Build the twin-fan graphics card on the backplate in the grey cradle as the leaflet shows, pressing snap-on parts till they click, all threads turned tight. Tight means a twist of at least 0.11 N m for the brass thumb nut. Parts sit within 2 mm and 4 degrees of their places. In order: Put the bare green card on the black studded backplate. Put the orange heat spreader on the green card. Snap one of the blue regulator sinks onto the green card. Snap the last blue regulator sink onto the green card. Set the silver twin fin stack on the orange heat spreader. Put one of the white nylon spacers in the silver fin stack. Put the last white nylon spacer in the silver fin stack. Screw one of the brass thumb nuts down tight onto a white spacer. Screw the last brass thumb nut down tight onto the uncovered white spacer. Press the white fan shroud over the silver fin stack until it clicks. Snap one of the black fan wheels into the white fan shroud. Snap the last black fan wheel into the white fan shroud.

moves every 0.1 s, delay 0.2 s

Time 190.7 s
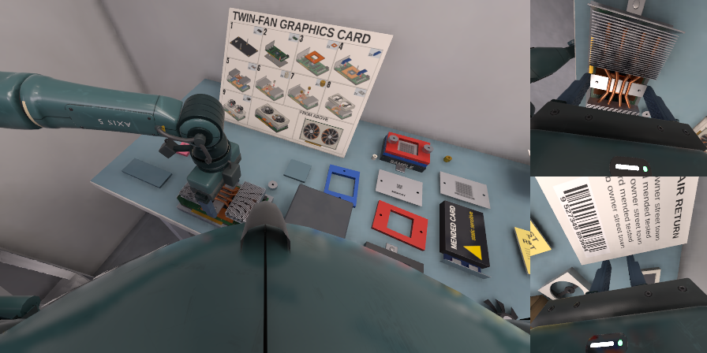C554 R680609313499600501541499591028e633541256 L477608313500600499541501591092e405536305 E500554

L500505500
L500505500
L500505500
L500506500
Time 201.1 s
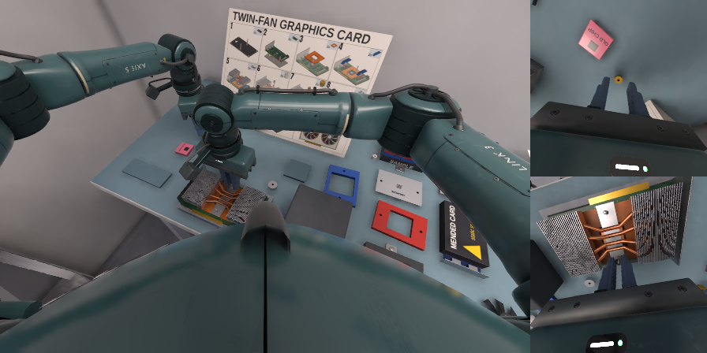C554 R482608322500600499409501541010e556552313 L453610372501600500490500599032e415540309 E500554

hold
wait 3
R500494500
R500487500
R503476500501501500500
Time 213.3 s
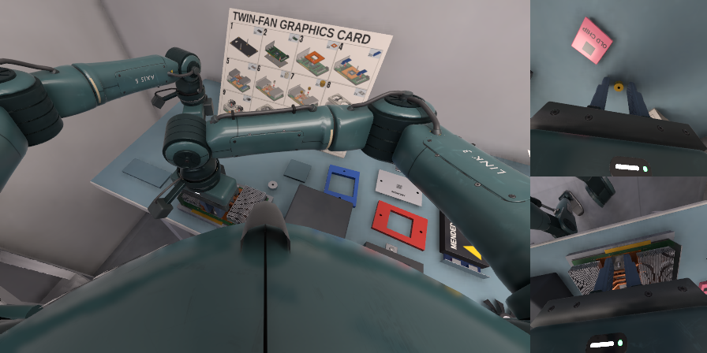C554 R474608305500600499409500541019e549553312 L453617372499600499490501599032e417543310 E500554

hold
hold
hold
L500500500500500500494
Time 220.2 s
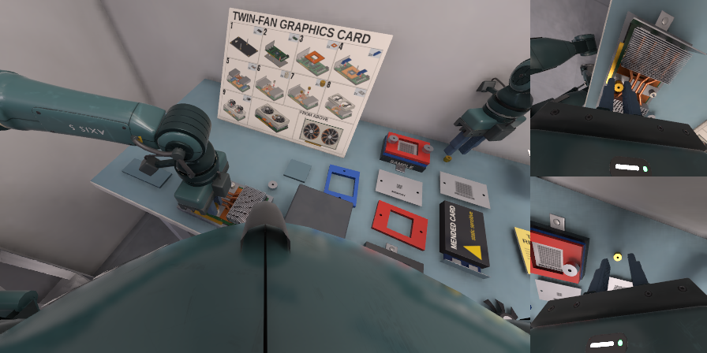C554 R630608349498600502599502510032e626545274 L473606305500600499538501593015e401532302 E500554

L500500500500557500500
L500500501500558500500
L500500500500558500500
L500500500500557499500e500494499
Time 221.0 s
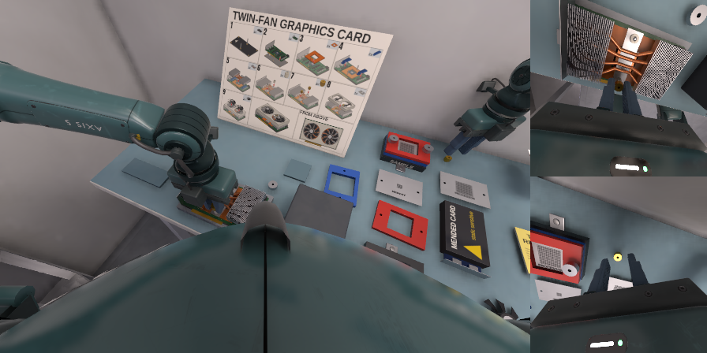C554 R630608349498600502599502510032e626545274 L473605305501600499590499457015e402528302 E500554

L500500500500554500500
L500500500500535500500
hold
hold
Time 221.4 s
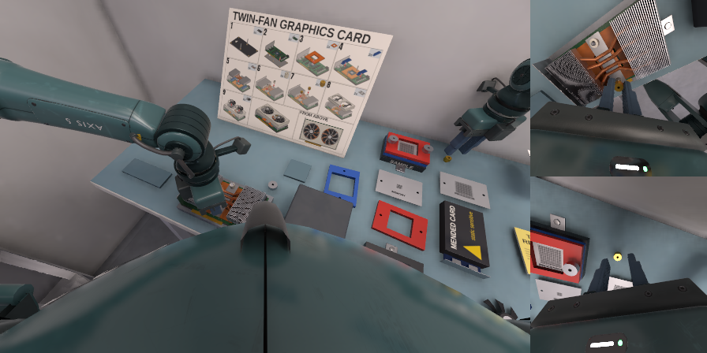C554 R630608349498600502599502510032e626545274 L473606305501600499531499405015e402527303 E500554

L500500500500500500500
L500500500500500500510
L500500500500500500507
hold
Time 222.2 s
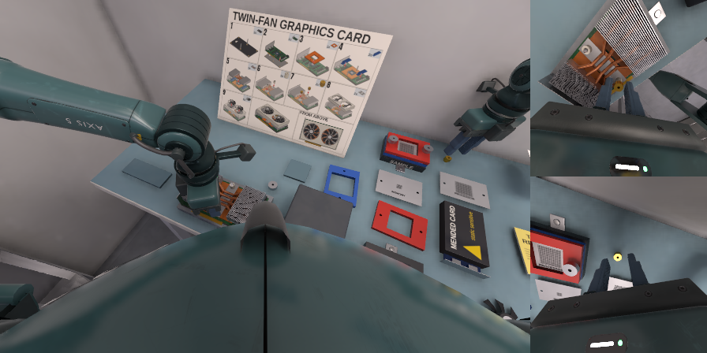C554 R630608349498600502599502510032e626545274 L473606305500600499519499402022e402527303 E500554

L500500500500448500500e500501500
L500500500500445500500
L500500500500445500500
L500501500500445500500
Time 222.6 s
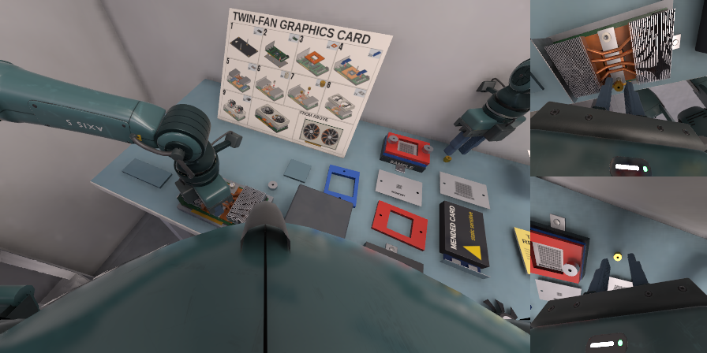C554 R630608349498600502599502510032e626545274 L473606305501600499570499428022e402528302 E500554

L500500500500445500500
L500500500500444500500e501502500
L500500500500445500500
L500500500500446500500
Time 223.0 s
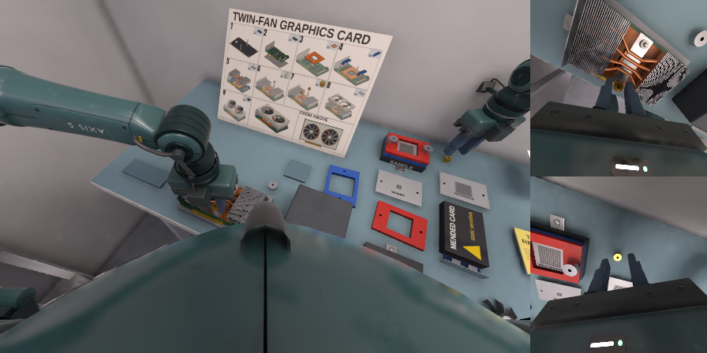C554 R630609349498600502599502510032e626545274 L473606305500600499600500499022e401530302 E500554

L500500500499445500500
L500500500500444500500e500502500
L500500500500444500500
L500500500500445500500
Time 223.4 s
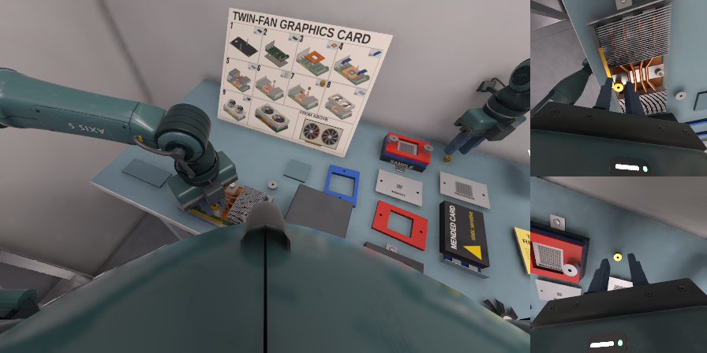C554 R630608349498600502599502510032e626545274 L473606305500600499572501570022e401531302 E500554

L500500500499446500500
L500500500500445500500e501502500
L500500500500445500500
L500500500500445500500
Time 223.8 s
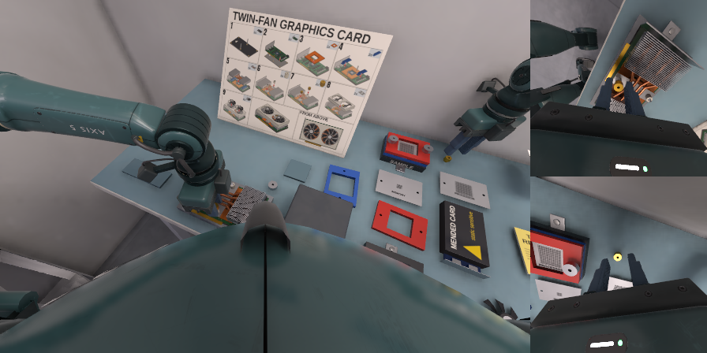C554 R630608349498600502599502510032e626545274 L473606305500600498502502600022e401532302 E500554

L500500500500445500500
L500500500500445501500e500504501
L500500500500445500500
L500500500500445500500
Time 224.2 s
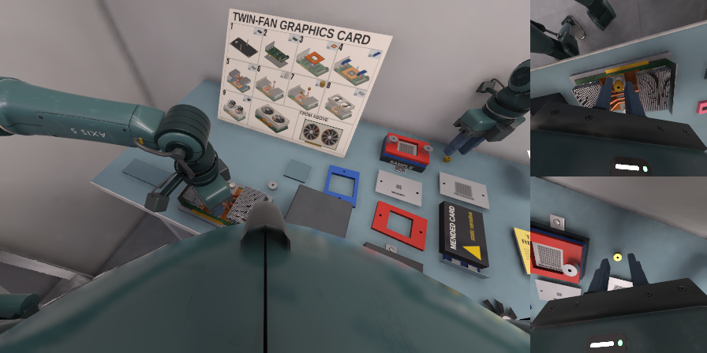C554 R630609349498600502599502510032e626545274 L473606305501600499430501572022e400534302 E500554

L500500500499445500500e498503499
L500500500499445500500
L500500500500445500500
L500500500500445501500
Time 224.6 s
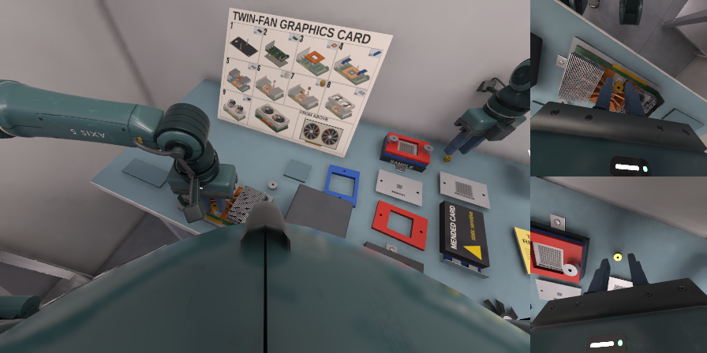C554 R630608349498600502599502510032e626545274 L473606305501600498400501501022e400536301 E500554

L500500500500445501500e499504500
L501500500500445500500
L500500500500445500500e498503499
L500500500499449500500
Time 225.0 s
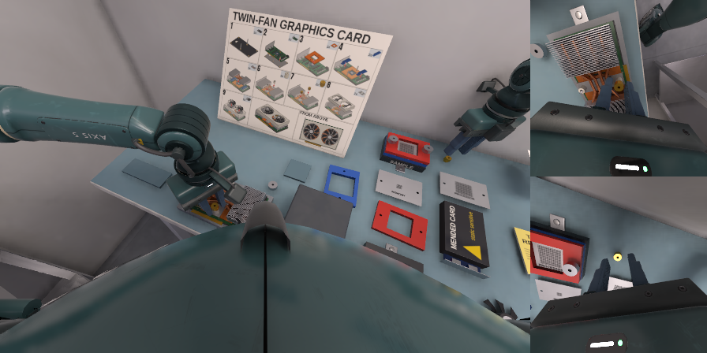C554 R630608349498600502599502510032e626545274 L473606305501600499428500431022e399538301 E500554

L500500500500467500500
L500500500500487500500
hold
L500500500500500500488
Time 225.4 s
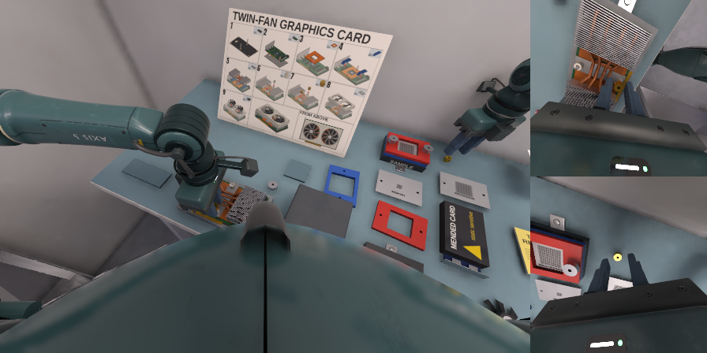C554 R630608349498600502599502510032e626545274 L473606305501600499479499402022e399540301 E500554

hold
hold
hold
L500500500500504500500
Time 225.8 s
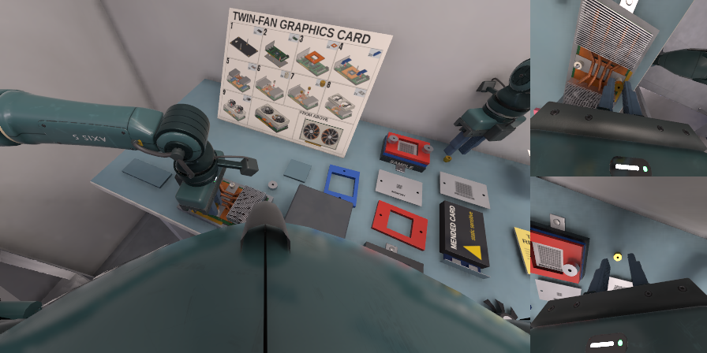C554 R630608349498600502599502510032e626545274 L473606305501600499479499402015e399540301 E500554

L500500500500522500495
L500500500500542500500e500494501
L500500500500553500500
L500500500500555500500
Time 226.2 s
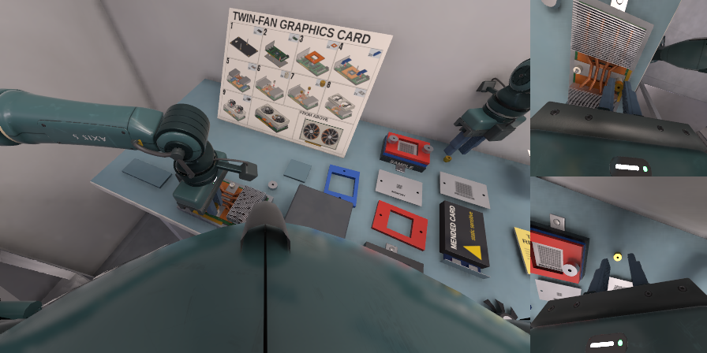C554 R630608349498600502599502510032e626545274 L473606305501600499460499408015e399539301 E500554

L500500500500555500500e500494501
L500500500500555500500
L500500500500555500500
L500500500500555499500
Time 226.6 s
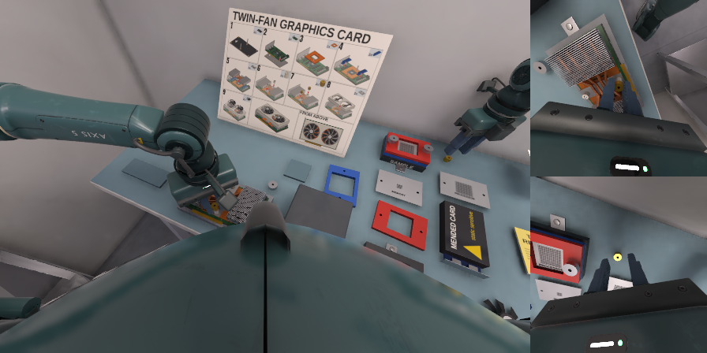C554 R630608349498600502600502510032e626545274 L473606305501600498407500463015e400537301 E500554

L500500500500555499500e501493501
L500500500500555499500
L500500500500555500500
L500500500500555500500
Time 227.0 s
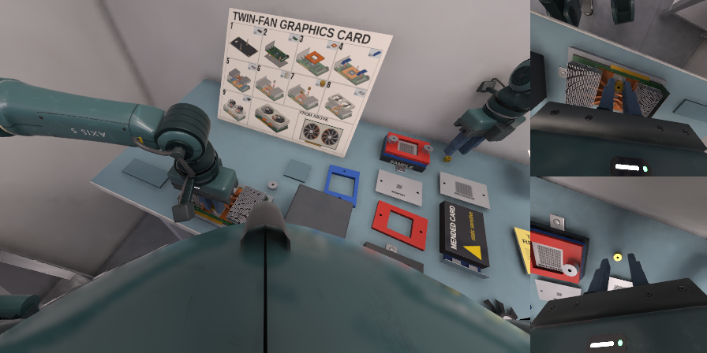C554 R630608349498600502599502510032e626545274 L473606305500600498408501540015e400535302 E500554

L500500500500555499500
L500500500500555499500e500494500
L500500500500555499500
L500500500500555500500
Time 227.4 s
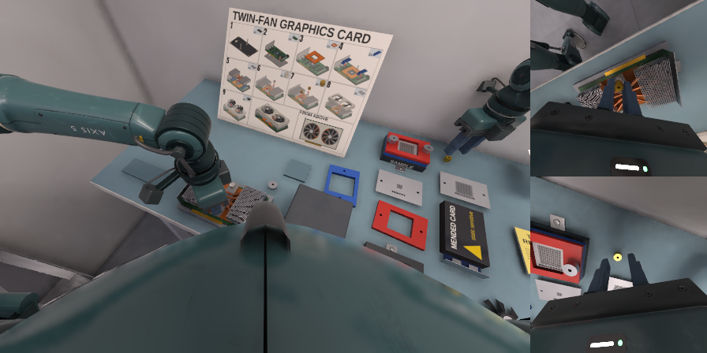C554 R630608349498600502599502510032e626545274 L473606305500600498463502593015e400534302 E500554

L500500500500555500500
L500500500500556500500e502495501
L500500500500555499500
L500500500500556499500
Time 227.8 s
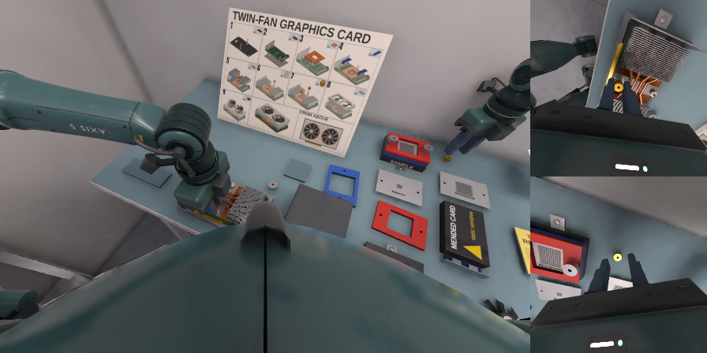C554 R630608349498600502599502510032e626545274 L473606305500600498540502592015e401532302 E500554

L500500500500555500500e502495501
L500500500501555500500
L500500500500555500500
L500500500500556500500
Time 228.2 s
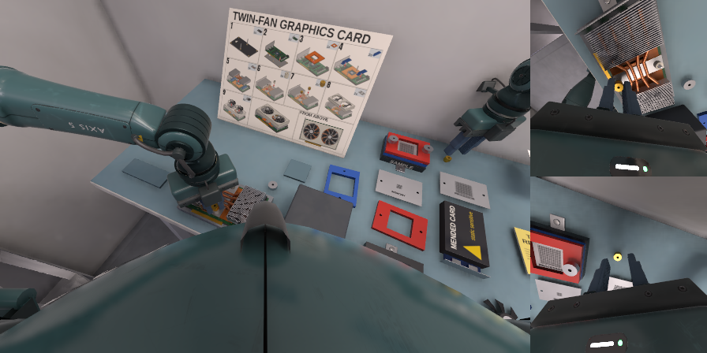C554 R630608349498600502599502510032e626545274 L473606305500600499593500537015e401530302 E500554

L500500500500555500500e500496500
L500500500500556500500
L500500500500555500500e500495500
L500500500500556499500
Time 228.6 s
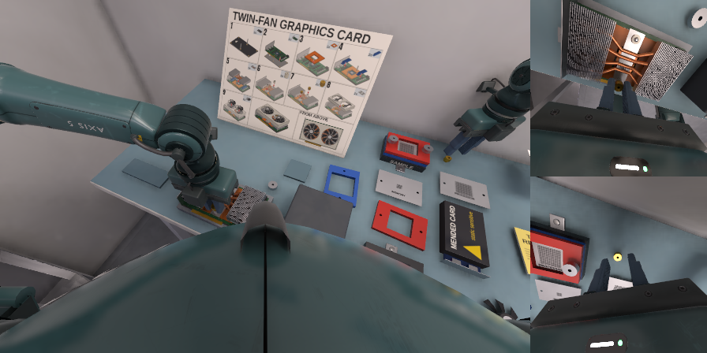C554 R630608349498600502599502510032e626545274 L473606305500600499592499460015e402528302 E500554

L500500500500556499500e502494500
L500500500500552500500
L500500500500533500500
L500500500500513500500
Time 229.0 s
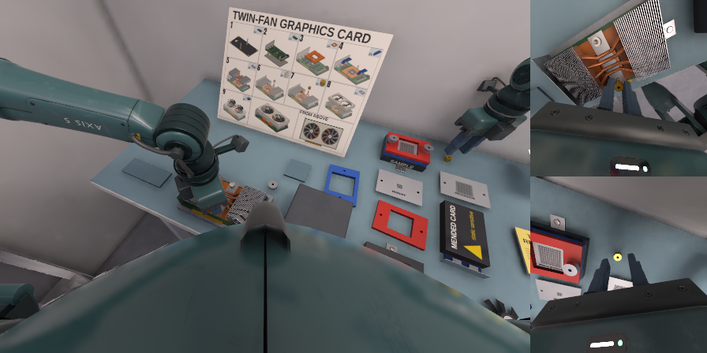C554 R630608349498600502599502510032e626545274 L473606305501600499536499407015e402527302 E500554

hold
hold
L500500500500500500510
L500500500500500500507
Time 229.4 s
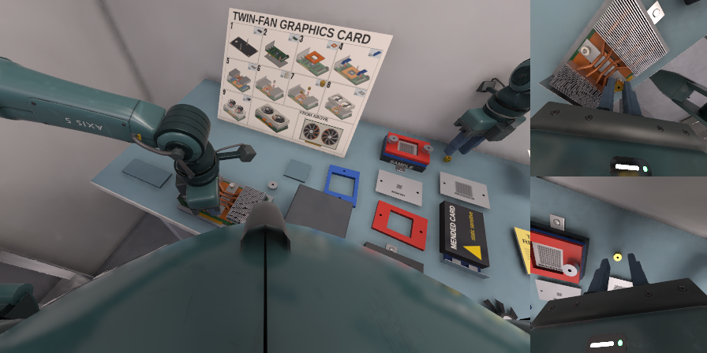C554 R630608349498600502599502510032e626545274 L473606305501600499517499401015e402526303 E500554

hold
hold
L500500500500496500500
L500500500500478500500
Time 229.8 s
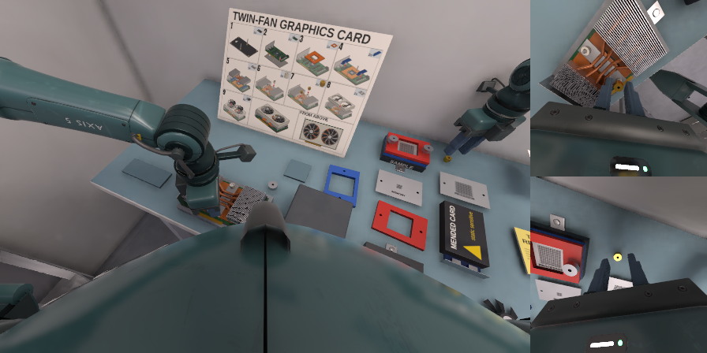C554 R630608349498600502599502510032e626545274 L473606305501600499517499401022e402526303 E500554

L500500500500458500500
L500500500500447500500
L500500500500445500500e501503500
L500501500500444500500
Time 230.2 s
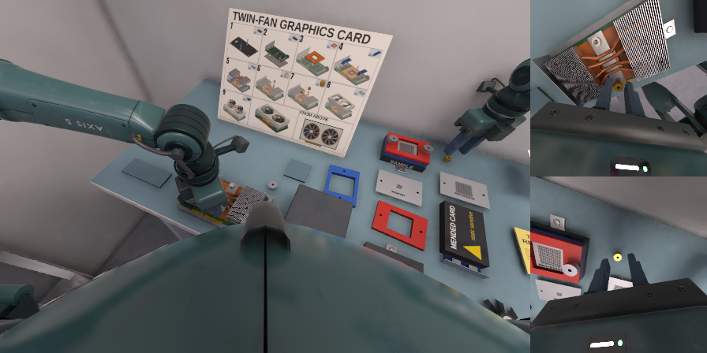C554 R630608349498600502599502510032e626545274 L473606305501600499553499415022e402527302 E500554

L500500500500444500500
L500500500499445500500e500502500
L500500500499445500500
L500500500500445500500
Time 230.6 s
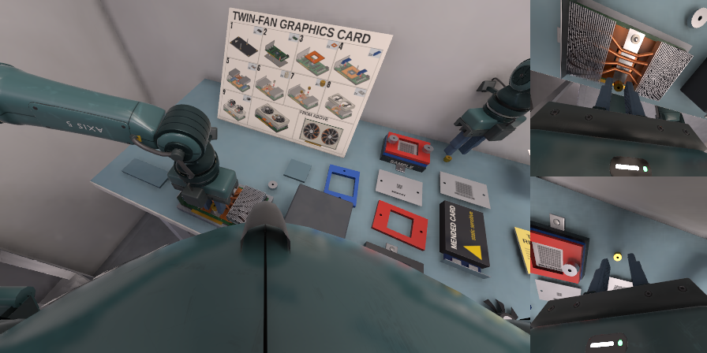C554 R630608349498600502599502510032e626545274 L473606305501600499598499478022e402529302 E500554

L500500500500445500500
L500500500500445500500
L500500500500445500500e500501500
L500500500499445500500
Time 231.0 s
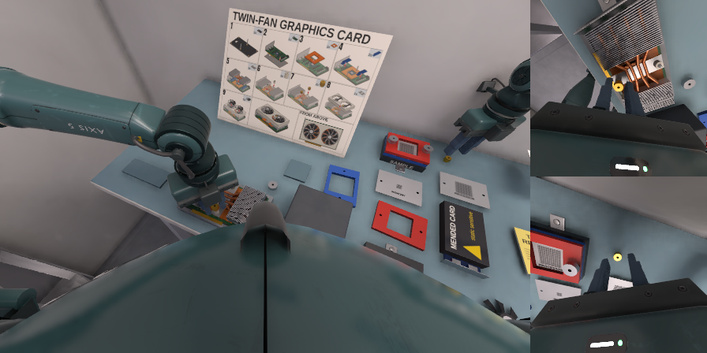C554 R630608349498600502599502510032e626545274 L473606305501600499584500554022e401530302 E500554

L500500500499445500500
L500501500500444500500
L500500500500444500500e499504499
L500500500500445500500
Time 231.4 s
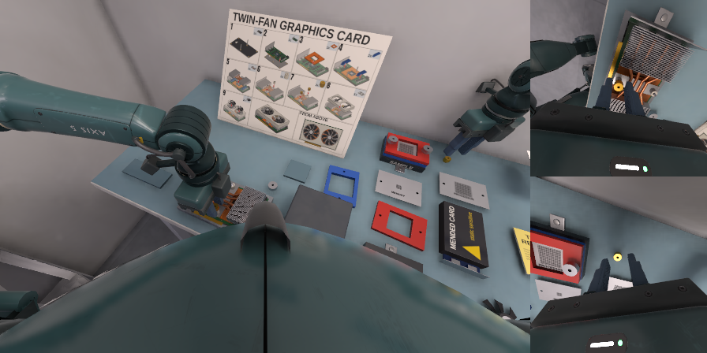C554 R630609349498600502599502510032e626545274 L473607305501600498522502598022e401532302 E500554

L500500500500445500500
L500500500500445500500e499504500
L500500500499445500500
L500500501499445500500
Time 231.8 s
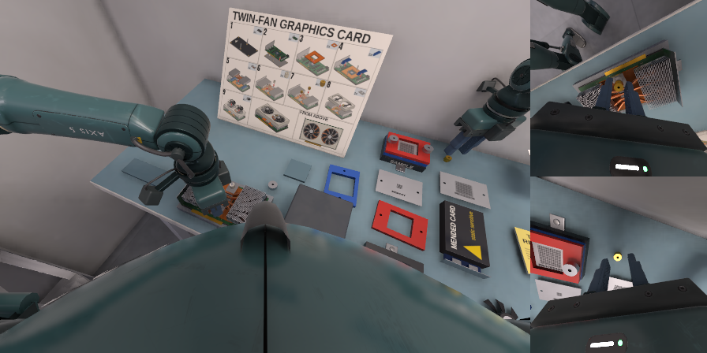C554 R630608349498600502599502510032e626545274 L473606305501600499446502584022e400534302 E500554

L500500500499444500500e501502500
L500500500500445501500
L500499500500445501500
L500500500500445500500
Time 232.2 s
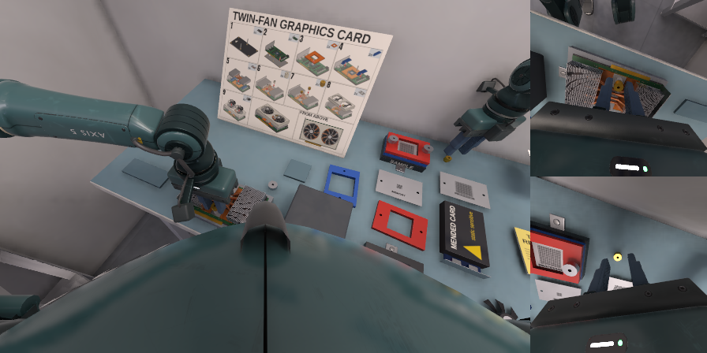C554 R630608349498600502599502510032e626545274 L473606305501600498402501521022e400535301 E500554

L500500500500444500500
L500500500500445500500e498504499
L500500500499445500500
L500500500499445500500
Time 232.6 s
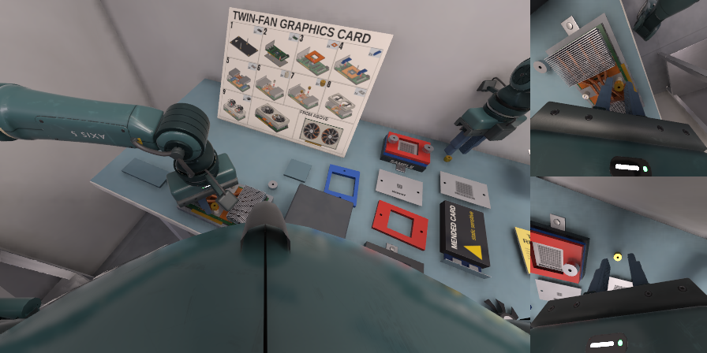C554 R630608349498600502599502510032e626545274 L473606305501600499416500446022e399537301 E500554

L500501500500448500500
L500500500500467500500e501501500
L500500500500486500500
hold
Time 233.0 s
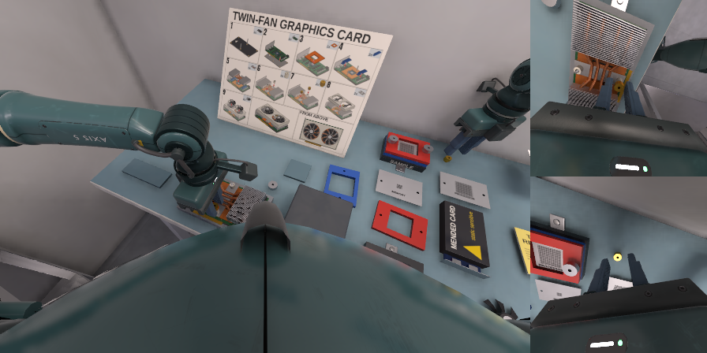C554 R630608349498600502599502510032e626545274 L473606305501600499474500403022e399540301 E500554

L500500500500500500488
hold
hold
hold
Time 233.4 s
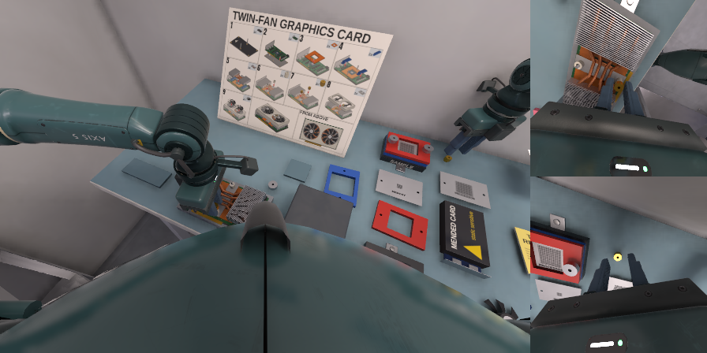C554 R630608349498600502599502510032e626545274 L473606305501600499480499402016e399539301 E500554

L500500500500504500500
L500500500500522500500
L500500500500542500500
L500500500501553500500
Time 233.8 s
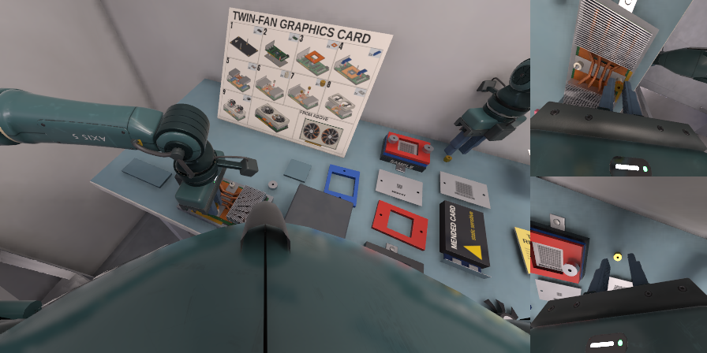C554 R630608349498600502599502510032e626545274 L473606305501600499475499403015e399539301 E500554

L500500500501555500500e500493501
L500500500501555500500
L500500500500556500500
L500500500500555500500
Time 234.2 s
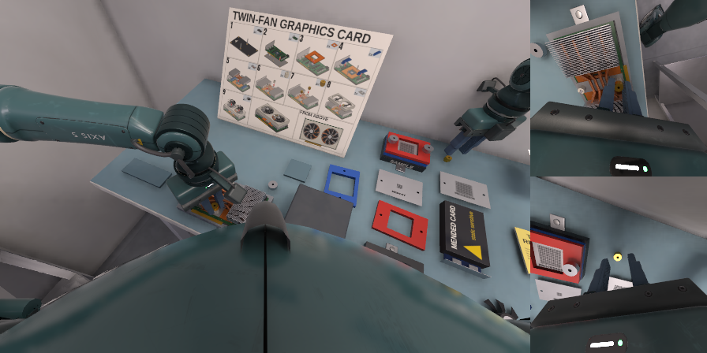C554 R630608349498600502599502510032e626545274 L473606305501600499416500445015e399538301 E500554

L500500500500555500500e500494501
L500500500500555499500
L500500500500555499500
L500500500501555499500e501495501
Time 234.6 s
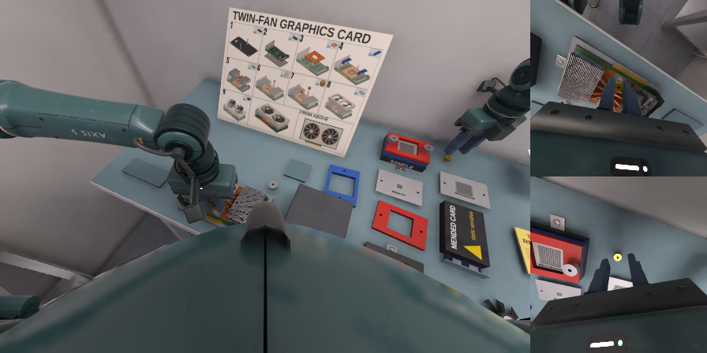C554 R630608349498600502599502510032e626545274 L473606305500600498402501521015e400536301 E500554

L500500500501556500500
L500500500500556500500
L500500500500555500500
L500500500500555500500e502495501
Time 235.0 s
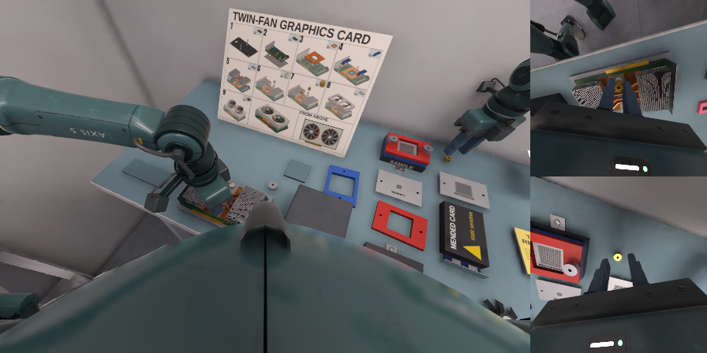C554 R630608349498600502599502510032e626545274 L473606305501600499446501584015e400534302 E500554

L500500500500555499500
L500500500500555499500
L500500500500555500500e502494501
L500500500500555500500
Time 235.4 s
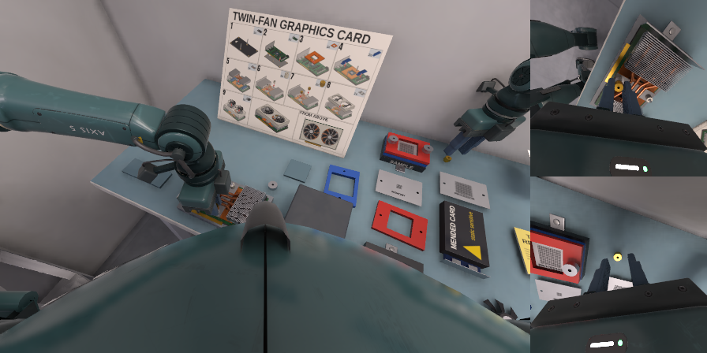C554 R630608349498600502599502510032e626545274 L473606305501600499521501598015e401532302 E500554

L500500500501555500500
L500500500501555500500
L500500500500555500500e502494501
L500500500500556500500
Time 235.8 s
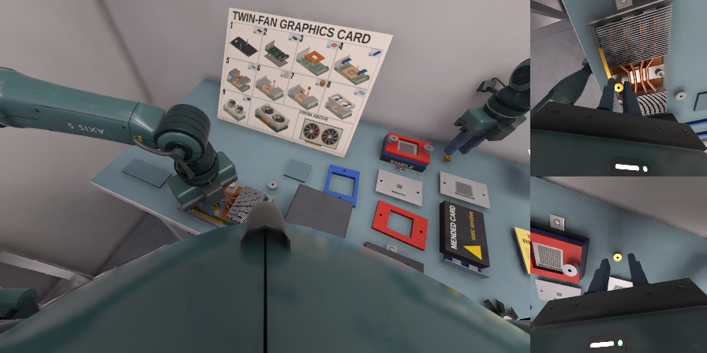C554 R630608349498600502599502510032e626545274 L473606305500600499584500555015e401530302 E500554

L500500500500556500500
L500500500500555500500
L500500500500555500500e502495501
L500500500500556500500
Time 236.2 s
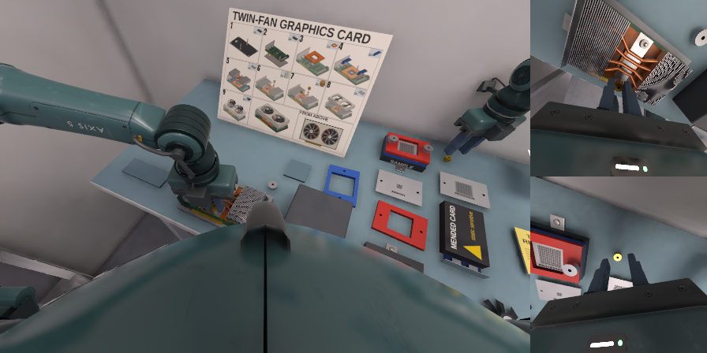C554 R630608349498600502599502510032e626545274 L473606305500600499598499479015e402529302 E500554

L500500500500553499500
L500500500500541499500
L500500500500527500500
L500500500500520500500
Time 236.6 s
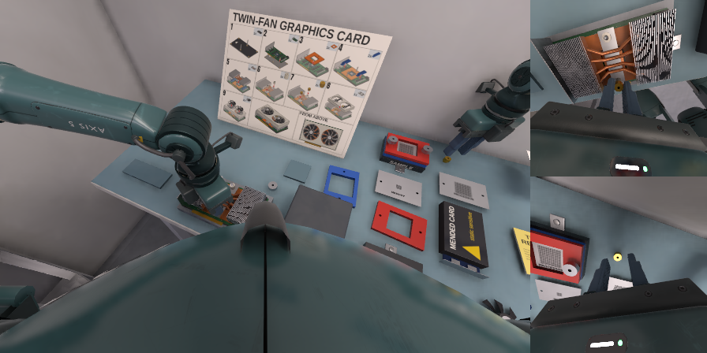C554 R630609349498600502599502510032e626545274 L473607305501600499557498418015e402528303 E500554

L500500500500518500500
L500500500501518500500
L500500500501517500500e501496500
L500500500500511500500
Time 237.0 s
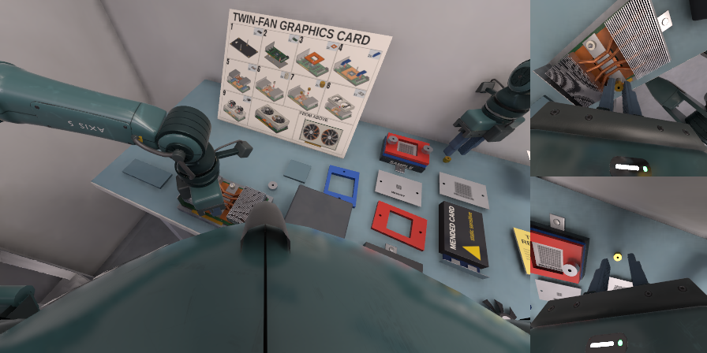C554 R630609349498600502599502510032e626545274 L473607305501600499530498405015e402528303 E500554

hold
hold
hold
L500500500500500500510
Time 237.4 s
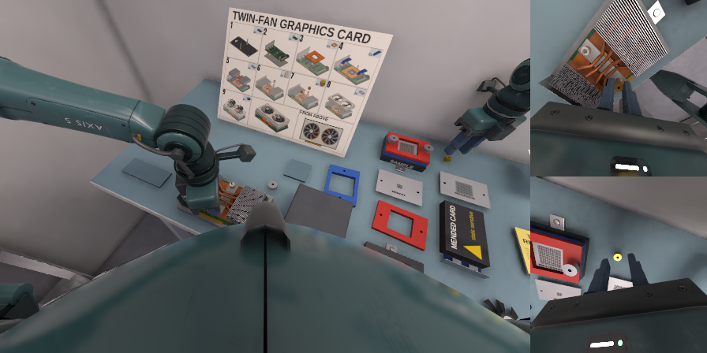C554 R630608349498600502599502510032e626545274 L473606305501600499517499401015e402526303 E500554

L500500500500500500507
hold
hold
L500500500500496500500
L500500500500478500500
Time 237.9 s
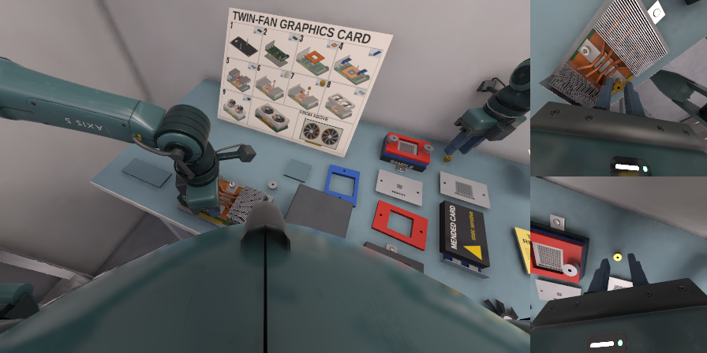C554 R630608349498600502599502510032e626545274 L473606305501600499517499401022e402526303 E500554

L500500500500458500500
L500500500500447500500e500503500
L500500500500445500500
L500500500500445500500
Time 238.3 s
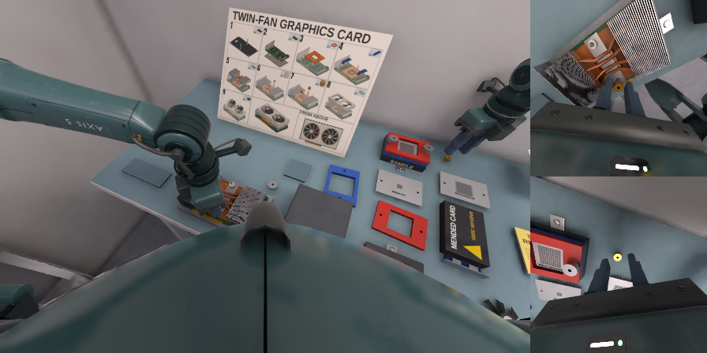C554 R630608349498600502599502510032e626545274 L473606305501600499545499411022e402527302 E500554

L500500500500445500500e500503500
L500500500500445499500
L500500500500445499500
L500500500499444500500e500503500
